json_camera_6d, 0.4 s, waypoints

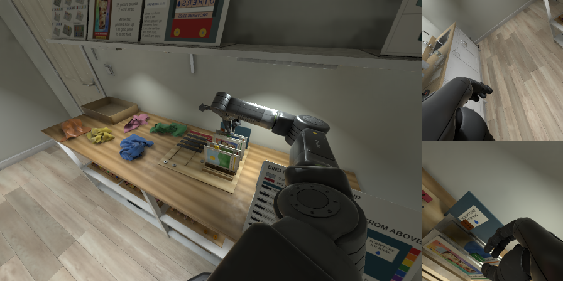R 101 -48 736, 16 81 57, 41 -58 70, 14, tips 15 32 125, 24 61 125, 6 61 125, -10 40 66, -22 39 59. L -474 302 64, 0 78 62, 96 18 -22, 96, tips 15 12 123, 21 -106 124, 4 -106 125, -13 -107 122, -28 -104 102. Base. Head -43 39. Camera 620, 0 -78 -62
{"right": {"position": [0.101, -0.048, 0.736], "rotation": [-0.896, -0.121, 0.427, 0.412, -0.581, 0.702], "gripper": 0.014, "thumb": [0.015, 0.032, 0.125], "index": [0.024, 0.061, 0.125], "middle": [0.006, 0.061, 0.125], "ring": [-0.010, 0.040, 0.066], "little": [-0.022, 0.039, 0.059]}, "left": {"position": [-0.474, 0.302, 0.064], "rotation": [0.289, -0.597, 0.748, 0.957, 0.183, -0.223], "gripper": 0.096, "thumb": [0.015, 0.012, 0.123], "index": [0.021, -0.106, 0.124], "middle": [0.004, -0.106, 0.125], "ring": [-0.013, -0.107, 0.122], "little": [-0.028, -0.104, 0.102]}, "base": [0.000, 0.000, 0.000], "head": [-0.753, 0.673]}

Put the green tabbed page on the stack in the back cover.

{"right": {"position": [0.101, -0.010, 0.767], "rotation": [-0.894, -0.129, 0.429, 0.418, -0.585, 0.695], "gripper": 0.014, "thumb": [0.015, 0.032, 0.125], "index": [0.023, 0.061, 0.126], "middle": [0.006, 0.062, 0.126], "ring": [-0.010, 0.040, 0.066], "little": [-0.021, 0.039, 0.059]}, "left": {"position": [-0.474, 0.302, 0.064], "rotation": [0.289, -0.597, 0.748, 0.957, 0.183, -0.223], "gripper": 0.096, "thumb": [0.015, 0.012, 0.123], "index": [0.021, -0.106, 0.124], "middle": [0.004, -0.106, 0.125], "ring": [-0.013, -0.107, 0.122], "little": [-0.028, -0.104, 0.102]}, "base": [0.000, 0.000, 0.000], "head": [-0.751, 0.672]}
